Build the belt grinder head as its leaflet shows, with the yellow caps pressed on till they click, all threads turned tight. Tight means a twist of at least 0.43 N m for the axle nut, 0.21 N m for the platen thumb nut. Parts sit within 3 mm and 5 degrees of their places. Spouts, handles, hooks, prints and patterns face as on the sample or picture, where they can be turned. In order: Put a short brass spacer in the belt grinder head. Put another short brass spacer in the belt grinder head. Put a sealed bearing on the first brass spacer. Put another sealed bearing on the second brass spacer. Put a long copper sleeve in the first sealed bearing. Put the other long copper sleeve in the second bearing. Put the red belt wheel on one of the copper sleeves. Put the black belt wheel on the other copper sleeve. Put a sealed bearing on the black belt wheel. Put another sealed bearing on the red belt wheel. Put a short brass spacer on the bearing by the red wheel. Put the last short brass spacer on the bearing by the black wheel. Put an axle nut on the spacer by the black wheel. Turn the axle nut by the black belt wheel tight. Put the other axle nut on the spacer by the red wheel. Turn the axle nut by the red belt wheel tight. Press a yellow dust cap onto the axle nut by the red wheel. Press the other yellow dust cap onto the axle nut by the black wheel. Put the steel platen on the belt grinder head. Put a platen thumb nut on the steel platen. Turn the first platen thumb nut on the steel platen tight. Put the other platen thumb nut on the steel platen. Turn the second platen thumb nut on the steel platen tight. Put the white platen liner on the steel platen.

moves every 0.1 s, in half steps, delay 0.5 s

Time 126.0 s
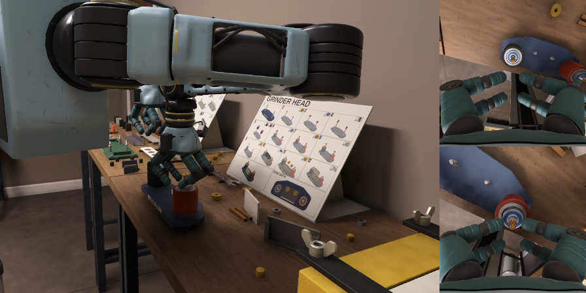C512 R481560423500600501585500447019t519482609i519518609m481518609r481483609e536497370 L458542466500600500568500427016t519516609i519484609m481484609r481516609e402481517

R499514498t500500502i500501502m500501502r500499502
R499516498t500499503m500503503r500497503
R499520498499500498500i500503504
R499522498t500498503
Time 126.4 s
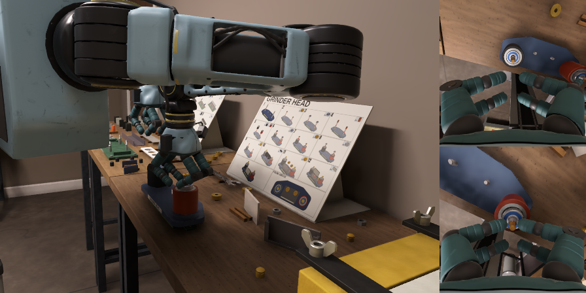C512 R481561423500600501585500447012t519486608i519514607m481513607r481487607e536497370 L458542466500600500568500427016t519516609i519484609m481484609r481516609e402481517

R499522498i500503503
R499522498
R499522498t500497503i500503504
Rt500496504
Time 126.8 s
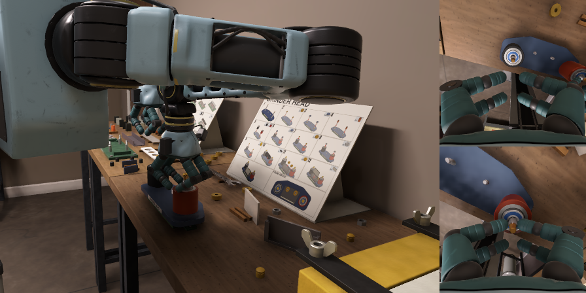C512 R481563423500600501585500447011t519487608i519514608m481514609r481486609e536498370 L458542466500600500568500427016t519516609i519484609m481484609r481516609e402481517

Ri500503506
Rt500495505
Rt500495506i500503507
hold
